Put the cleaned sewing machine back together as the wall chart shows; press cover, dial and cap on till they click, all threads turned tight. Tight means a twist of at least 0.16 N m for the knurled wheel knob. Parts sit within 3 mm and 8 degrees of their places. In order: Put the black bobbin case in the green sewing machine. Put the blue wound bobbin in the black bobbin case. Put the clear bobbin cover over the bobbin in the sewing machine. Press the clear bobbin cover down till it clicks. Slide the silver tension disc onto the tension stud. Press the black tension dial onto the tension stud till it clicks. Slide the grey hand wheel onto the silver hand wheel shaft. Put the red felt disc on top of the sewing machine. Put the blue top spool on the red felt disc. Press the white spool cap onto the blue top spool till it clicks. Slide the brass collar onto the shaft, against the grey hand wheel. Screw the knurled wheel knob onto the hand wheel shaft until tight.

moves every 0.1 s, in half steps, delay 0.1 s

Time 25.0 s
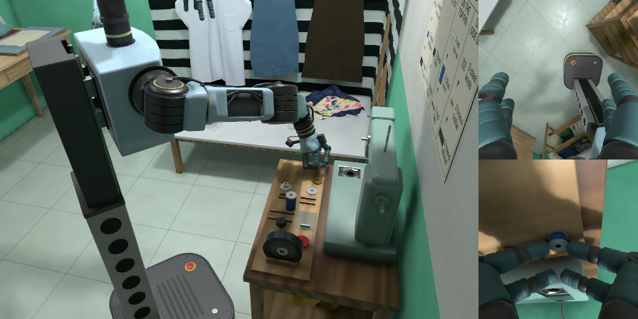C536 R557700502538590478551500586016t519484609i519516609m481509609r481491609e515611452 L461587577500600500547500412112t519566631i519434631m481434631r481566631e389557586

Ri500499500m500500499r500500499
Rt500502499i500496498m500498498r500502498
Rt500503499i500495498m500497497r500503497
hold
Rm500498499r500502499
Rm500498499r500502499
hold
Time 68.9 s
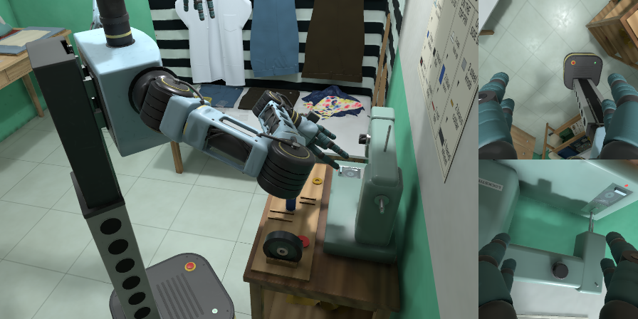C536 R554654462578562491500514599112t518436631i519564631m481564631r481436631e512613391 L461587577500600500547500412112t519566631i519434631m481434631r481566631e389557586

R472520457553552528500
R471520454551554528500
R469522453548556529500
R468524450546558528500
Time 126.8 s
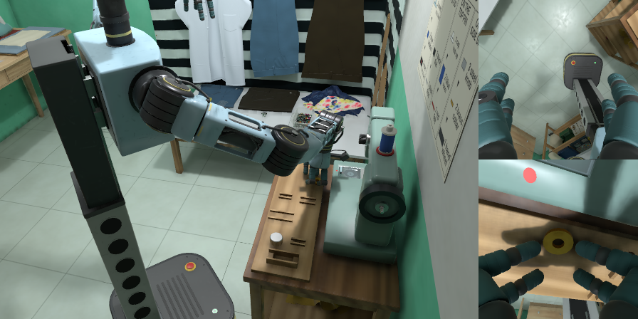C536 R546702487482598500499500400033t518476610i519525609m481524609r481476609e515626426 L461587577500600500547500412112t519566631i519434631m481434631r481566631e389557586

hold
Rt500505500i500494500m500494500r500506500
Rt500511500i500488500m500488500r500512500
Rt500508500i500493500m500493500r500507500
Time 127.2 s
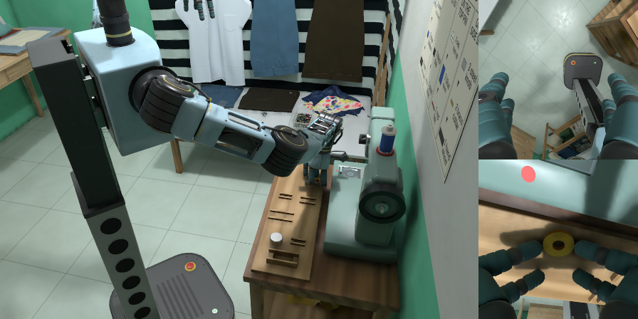C536 R546703487483599500499500400023t518481610i519520609m481520609r481481609e515626426 L461587577500600500547500412112t519566631i519434631m481434631r481566631e389557586

Rt500502498i500497498m500497498r500502498
Rt500503497i500494497m500496497r500504497
Rt500504498m500495497
hold
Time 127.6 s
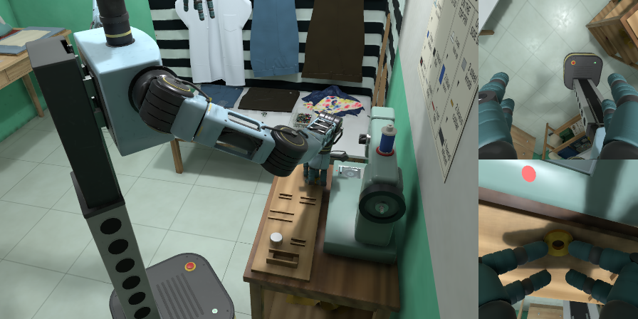C536 R546703487483599500498500400018t518483608i519517608m481515608r481485607e515626426 L461587577500600500547500412112t519566631i519434631m481434631r481566631e389557586

Rm500498499
Rr500501500
hold
R499498497
R500480496
R499460490502498497500
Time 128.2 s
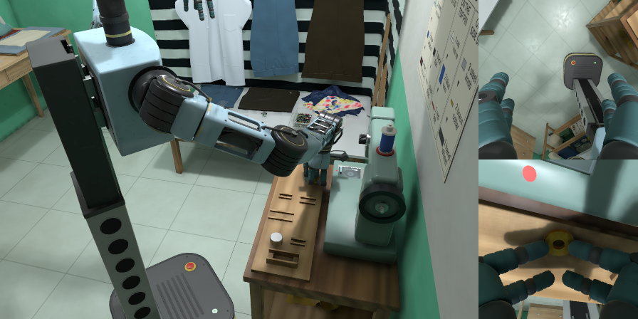C536 R546702487483599500499500400018t518483609i519518609m481512606r481488606e515626425 L461587577500600500547500412112t519566631i519434631m481434631r481566631e389557586

R496448466508490486500t500502499i500495498m500501501r500499501e511474431
R493448439512480475500i500496498m500502501r500498501
R491450410518470464500m500501501r500499501
R490452396521466459500t500503498i500495497
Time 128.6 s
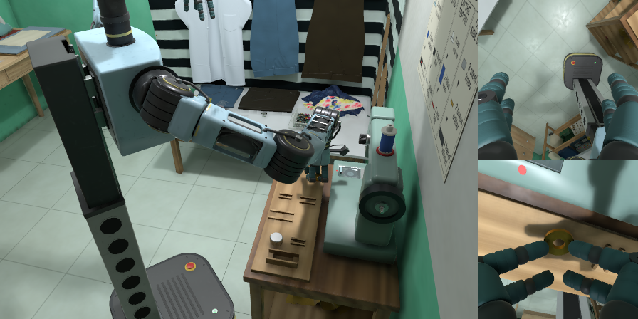C536 R546694481493600504506505400018t518483609i519518610m481513607r481487607e516623415 L461587577500600500547500412112t519566631i519434631m481434631r481566631e389557586

R489452386523462455500m500499500r500501500
R488454383524460454500i500494496m500499499r500501499
R487454380525458452500
R487454380525458452500
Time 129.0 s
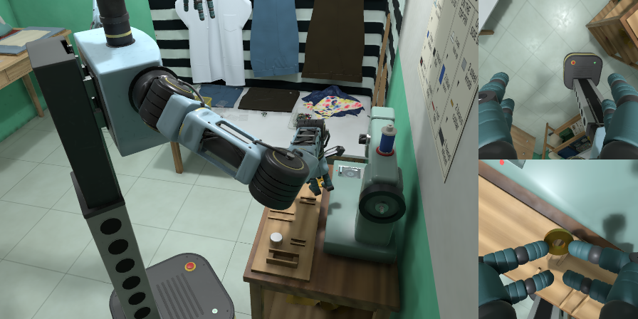C536 R545686462518597519531513406018t518483609i519518609m481512607r481487607e509614387 L461587577500600500547500412112t519566631i519434631m481434631r481566631e389557586

R488454383524460454500
R489456388523462455500
R490460396522464457500
R491462401521464459500
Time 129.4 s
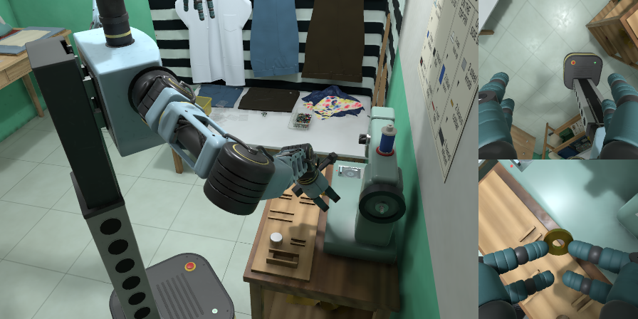C536 R543678442537584539556513418018t518483609i519517609m481512606r481488606e492595366 L461587577500600500547500412112t519566631i519434631m481434631r481566631e389557586

R492464404521466459500
R494464405521468459500
R492464404521468459500
R492464404520468461500
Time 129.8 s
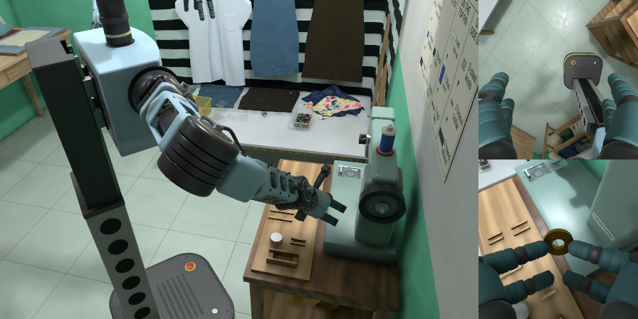C536 R543671426547568557574506433018t518483609i519517609m481512606r481488606e478580360 L461587577500600500547500412112t519566631i519434631m481434631r481566631e389557586

R496464406521466459500
R506464407522464457500
R523468414523462455500
R539472423523462455500
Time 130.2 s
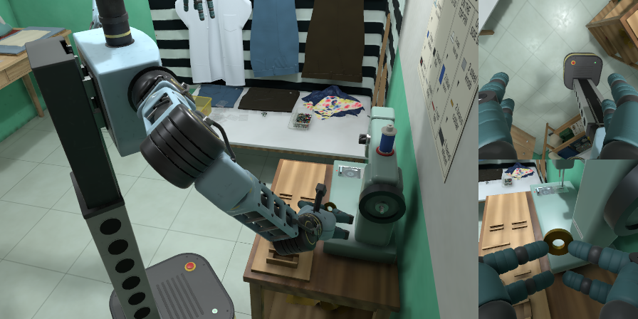C536 R543664408547545576587491452018t518483609i519517609m481512606r481488606e474576360 L461587577500600500547500412112t519566631i519434631m481434631r481566631e389557586

R562478439523464455500
R579484453522466457500
R595488471521470463500
R598492484517476470500
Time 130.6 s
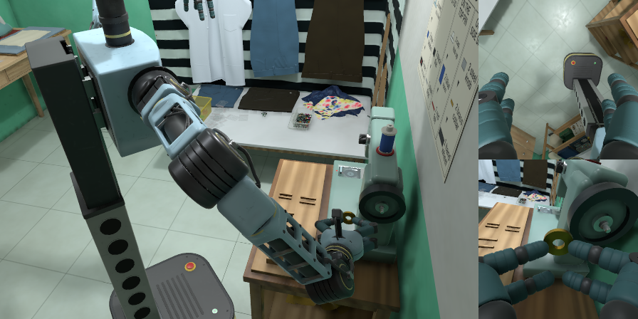C536 R555660398538524590591473469018t518483609i519517609m481512606r481488606e485590362 L461587577500600500547500412112t519566631i519434631m481434631r481566631e389557586

R591494498512486479500
R575494505507494488500
R548496509
hold
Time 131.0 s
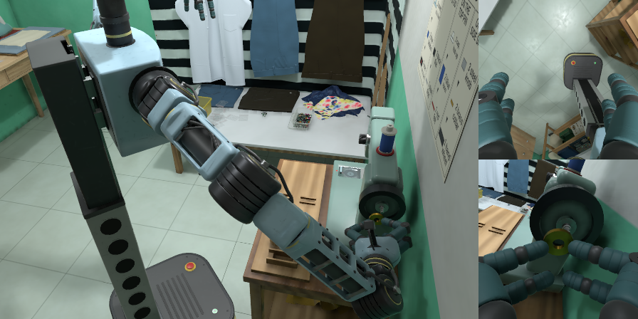C536 R568659397532516593591466474018t518483609i519517609m481512606r481488606e494603368 L461587577500600500547500412112t519566631i519434631m481434631r481566631e389557586

hold
R501498503t500502499i500496498m500501501r500499501
Ri500497498m500502501r500498501
hold
hold
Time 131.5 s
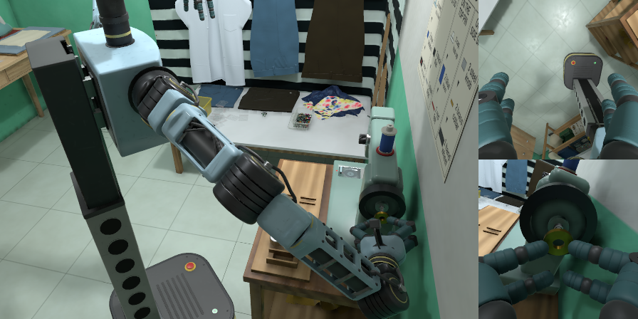C536 R569659398533515593590466473018t518483609i519517609m481513607r481487607e495604369 L461587577500600500547500412112t519566631i519434631m481434631r481566631e389557586

hold
R498498503
hold
hold
hold
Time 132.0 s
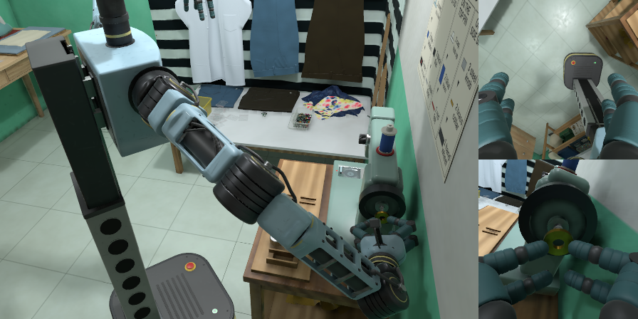C536 R570659398533515593590466473018t518483609i519517609m481514607r481486607e495604369 L461587577500600500547500412112t519566631i519434631m481434631r481566631e389557586

hold
R498498503
R500498509
R501498514
R501496514
R501498514498500499500
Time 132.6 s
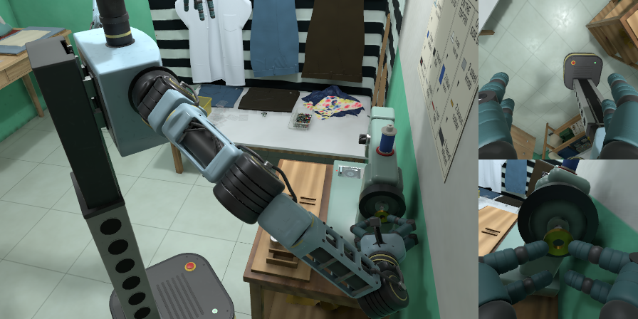C536 R570659399533515593590466473018t518483609i519517609m481514607r481486607e495603369 L461587577500600500547500412112t519566631i519434631m481434631r481566631e389557586

R501498514
R501498514
R500498512
R500498512
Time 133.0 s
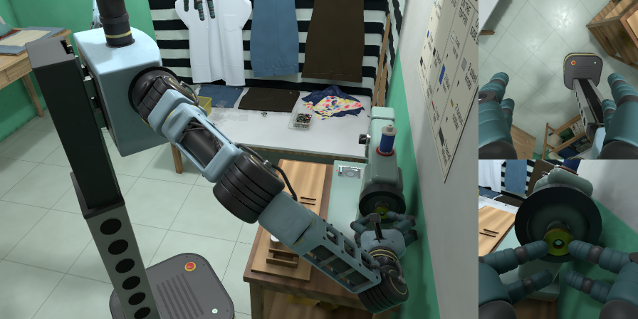C536 R571659402533516593590466474018t518483609i519518609m481514607r481486607e495603369 L461587577500600500547500412112t519566631i519434631m481434631r481566631e389557586

R501498514
R501498514
R501498514
hold
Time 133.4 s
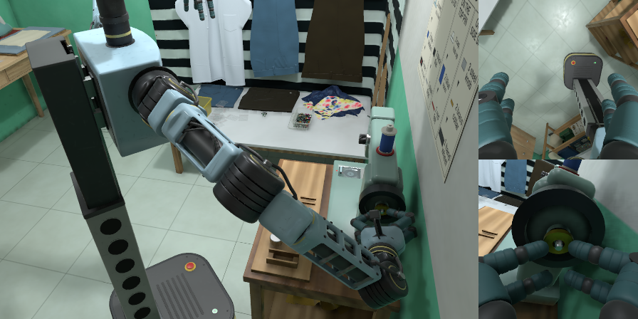C536 R571659404533516593590466474018t518483609i519518609m481514607r481486607e495603369 L461587577500600500547500412112t519566631i519434631m481434631r481566631e389557586

hold
hold
R497498501t500501500i500498499
R498498499t500501500i500501500
R497498498500498500500t500498500i500502500m500502500r500498500
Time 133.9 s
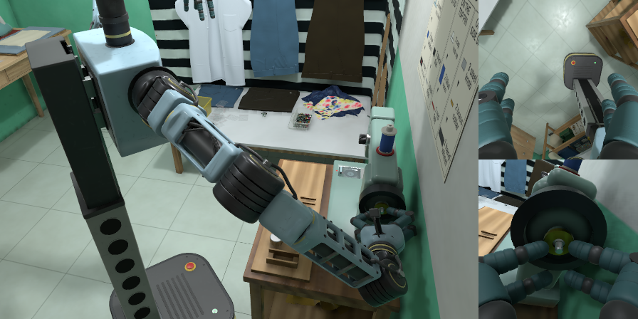C536 R571659405533516593590466474018t518483609i519518609m481514607r481486607e495603369 L461587577500600500547500412112t519566631i519434631m481434631r481566631e389557586

Rt500495500i500505500m500505500r500495500
Rt500492500i500507500m500509501r500491501
R497500496i500505500m500508501
R492498482m500506501r500494501
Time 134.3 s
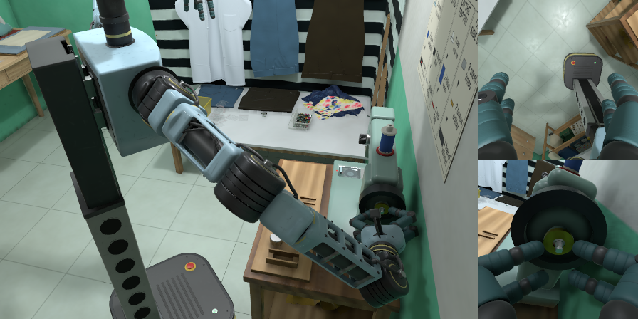C536 R571659404532516593590466474031t518476609i519524609m481521608r481479608e495603369 L461587577500600500548500412112t519566631i519434631m481434631r481566631e389557586

R484498468497496496500m500503501r500497501
R469498462493482484500m500502501r500498501
R454500467489464471500
R442500481486450460500
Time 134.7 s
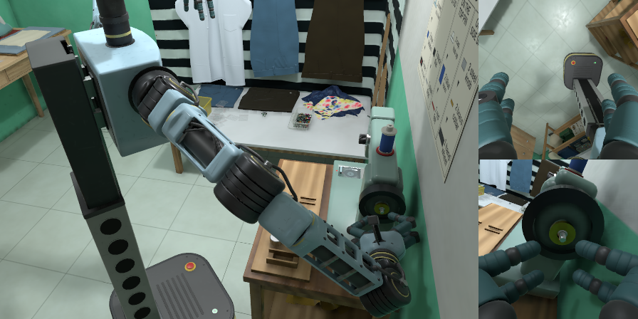C536 R567659399525517595589458484033t518475609i519525609m481524609r481476609e496605370 L461587577500600500547500412112t519566631i519434631m481434631r481566631e389557586

R439500493485444457500
R438500504484442454500
R439502511484442454500
R439502514483442453500
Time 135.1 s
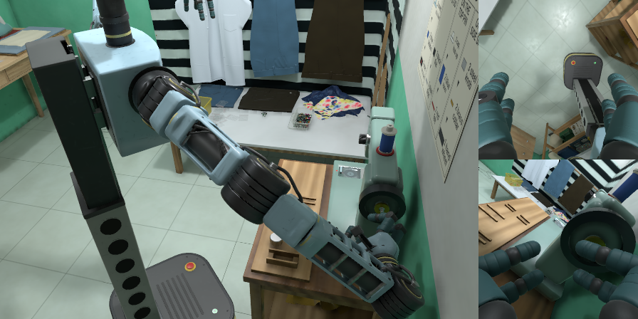C536 R556660398498523597575436517033t518475609i519525609m481524609r481476609e498606372 L461587577500600500547500412112t519566631i519434631m481434631r481566631e389557586

R440504517483440453500
R439506518483440453500
R440508521483440453500
R445512524483440453500
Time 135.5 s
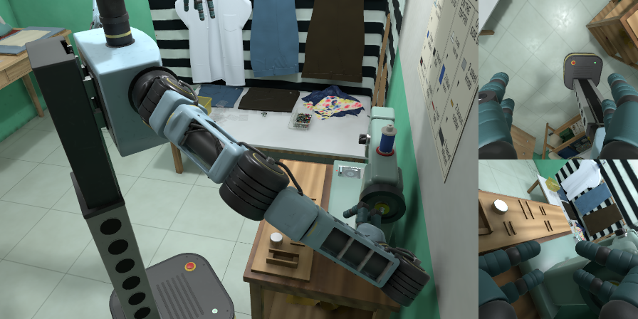C536 R547661401476535591549423542033t518475609i519525609m481524609r481476609e497604371 L461587577500600500547500412112t519566631i519434631m481434631r481566631e389557586

R449516526483440453500
R452524528483440453500
R456528533483442453500
R458532534483442453500
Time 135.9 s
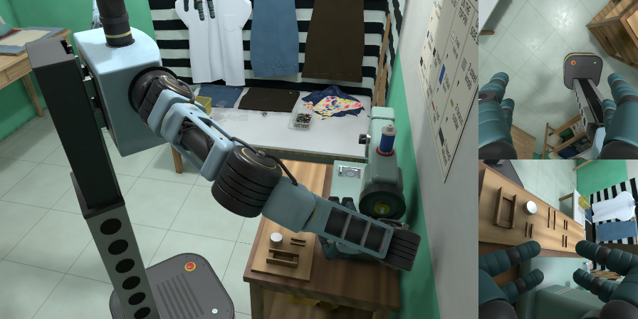C536 R538665405459553574508421561033t518475609i519525609m481524609r481476609e494599368 L461587577500600500547500412112t519566631i519434631m481434631r481566631e389557586

R460532535483442453500
R460532535483442453500
R457534535484442454500
R457534535484442454500
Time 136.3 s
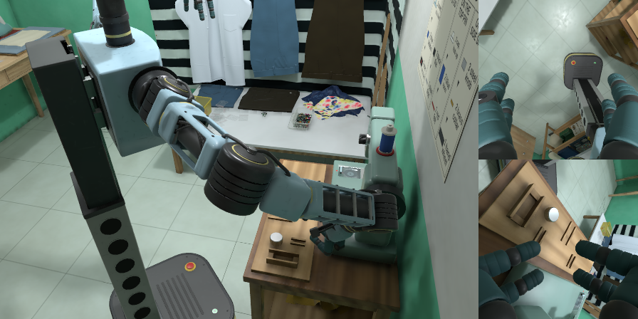C536 R530673411454574549459434563033t518475609i519525609m481524609r481476609e491595365 L461587577500600500547500412112t519566631i519434631m481434631r481566631e389557586

R457534535484444454500
R457534535483444453500
R457534535483444453500
R457536535483442453500
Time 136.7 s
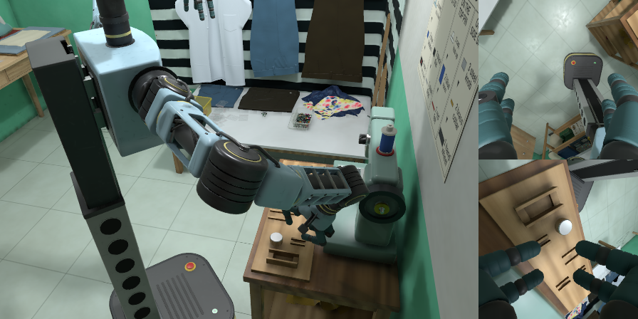C536 R523680417464590526424456548033t518475609i519525609m481524609r481476609e488592364 L461587577500600500547500412112t519566631i519434631m481434631r481566631e389557586

R455536535484442454500
R456536533484442454500
R456536533483444456500
R460532530484450459500
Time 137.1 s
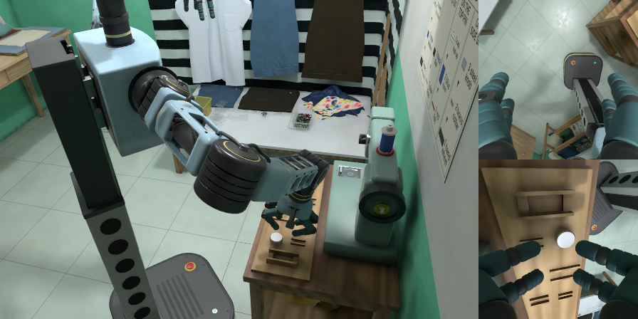C536 R517686422482598509405480524033t518475609i519525609m481524609r481476609e488592364 L461587577500600500547500412112t519566631i519434631m481434631r481566631e389557586

R467528525487458465500
R480516516493472475500
hold
hold
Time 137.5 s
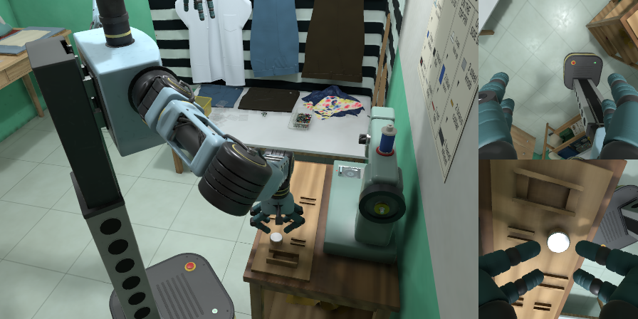C536 R512690426500600500400500501033t518475609i519525609m481524609r481476609e490595365 L461587577500600500547500412112t519566631i519434631m481434631r481566631e389557586

hold
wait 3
R497500498
hold
hold
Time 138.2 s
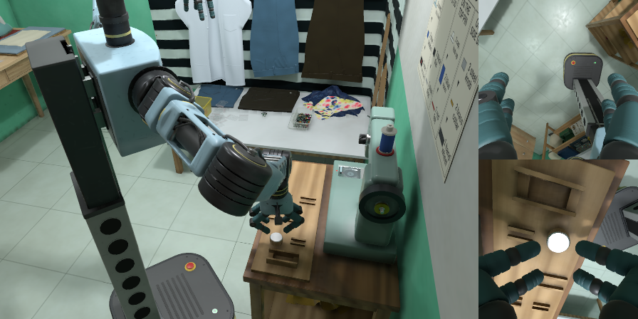C536 R512690426501600500400501501033t518475609i519525609m481524609r481476609e490595365 L461587577500600500547500412112t519566631i519434631m481434631r481566631e389557586

hold
R500516500
R500534500502502501500
R500552500
R500558500
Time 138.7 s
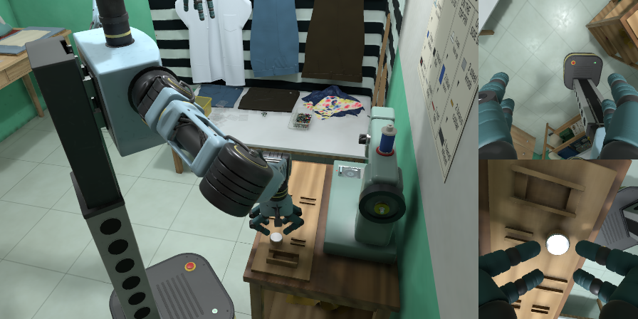C536 R512693426500600500400500501033t518475609i519525609m481524609r481476609e491596365 L461587577500600500547500412112t519566631i519434631m481434631r481566631e389557586

R498554499500500500500
R498544499
R498526499
R498512499
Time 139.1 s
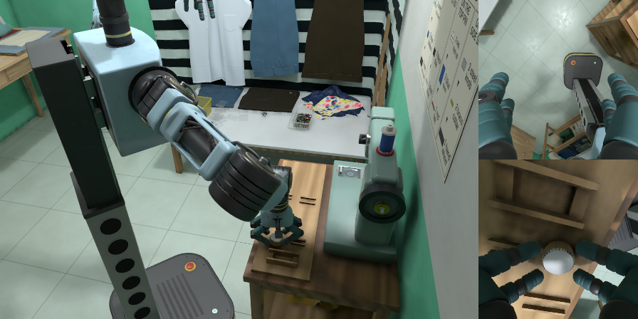C536 R512703426500600501400500502033t518475609i519525609m481524609r481476609e494602368 L461587577500600500547500412112t519566631i519434631m481434631r481566631e389557586

hold
hold
Rt500505500i500495500m500495500r500505500
hold
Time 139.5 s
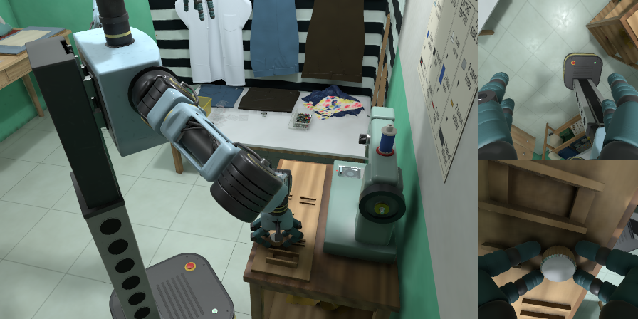C536 R512704426500600500400500502033t518475609i519525609m481524609r481476609e494602368 L461587577500600500547500412112t519566631i519434631m481434631r481566631e389557586

Rt500505500i500495500m500495500r500505500
Rt500505500i500495500m500495500r500505500
Rt500505500i500495500m500495500r500505500
Rt500505500i500495500m500495500r500505500
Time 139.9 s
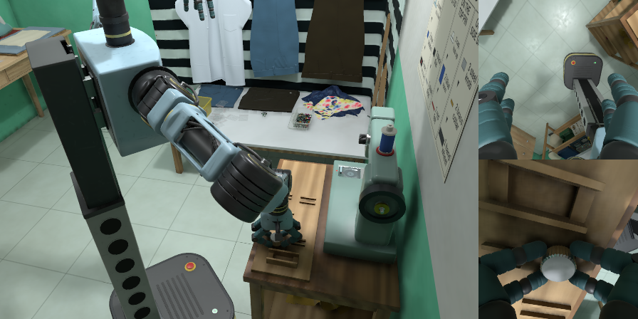C536 R512704426500600501400500502018t518483609i519518609m481517609r481483609e494602368 L461587577500600500547500412112t519566631i519434631m481434631r481566631e389557586

Rt500505500i500495500m500495500r500505500
Rt500501500i500495500m500501500r500501500
Rt500501499i500497498m500497498r500503498
Rt500504496i500493494m500492494r500507494
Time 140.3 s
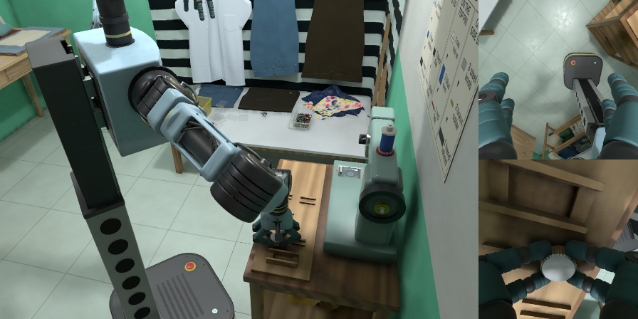C536 R512704426500600500400500502013t518486610i519514610m481516610r481485610e494602368 L461587577500600500547500412112t519566631i519434631m481434631r481566631e389557586

Rt500508494i500489491m500487491r500512491
hold
Rm500490493
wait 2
R498478499
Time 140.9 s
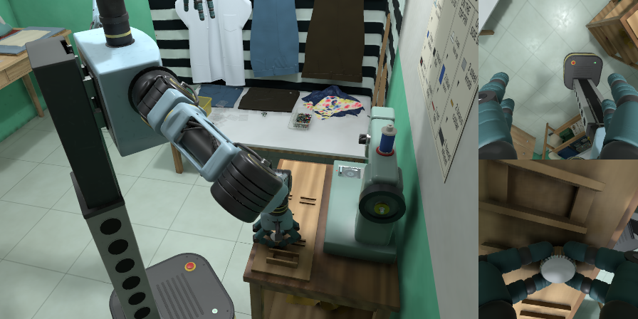C536 R512704426500600501400500502009t519487607i519513607m481513608r481487608e494602368 L461587577500600500547500412112t519566631i519434631m481434631r481566631e389557586

R501456498504502500500
R507428492519508504500
R513414485536514506500
R519412479546518508500
